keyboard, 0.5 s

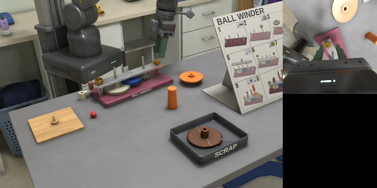R 36 429 1078, -19 98 -5, 23 0 -97, 42. Camera 543, -3 48 87, 100 7 0

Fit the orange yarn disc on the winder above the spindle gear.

> d50 f12 s17 i4 q49 l4
